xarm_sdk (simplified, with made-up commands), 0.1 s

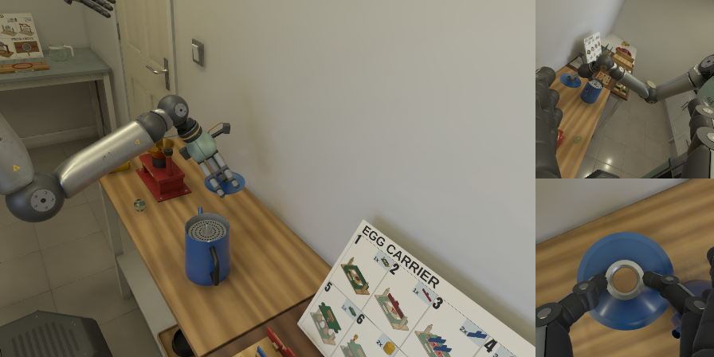R 628 -300 203, 50 -22 -84, -39 -92 1, 33, tips 0 -26 144, 23 84 142, 0 24 146, -23 87 141. L 476 224 590, 1 -99 -12, -90 -6 43, 126, tips 0 76 145, 23 -74 147, 0 -74 147, -23 -74 147. Base. Camera 129 -1066 773, 56 64 -54, 78 -62 7
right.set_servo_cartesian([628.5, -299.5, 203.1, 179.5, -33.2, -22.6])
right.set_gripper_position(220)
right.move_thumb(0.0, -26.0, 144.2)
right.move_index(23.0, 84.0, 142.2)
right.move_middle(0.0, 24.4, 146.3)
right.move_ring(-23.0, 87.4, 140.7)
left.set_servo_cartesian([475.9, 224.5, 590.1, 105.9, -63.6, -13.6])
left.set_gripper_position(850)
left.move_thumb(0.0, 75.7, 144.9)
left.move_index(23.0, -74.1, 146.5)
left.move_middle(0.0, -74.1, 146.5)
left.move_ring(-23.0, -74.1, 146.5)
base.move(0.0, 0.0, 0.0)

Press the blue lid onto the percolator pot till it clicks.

right.set_servo_cartesian([593.3, -331.4, 229.5, 179.4, -33.2, -26.6])
right.set_gripper_position(123)
right.move_thumb(0.0, 0.4, 134.4)
right.move_index(23.0, 78.7, 144.8)
right.move_middle(0.0, -13.7, 127.4)
right.move_ring(-23.0, 84.7, 142.3)
base.move(0.0, 0.2, 0.0)
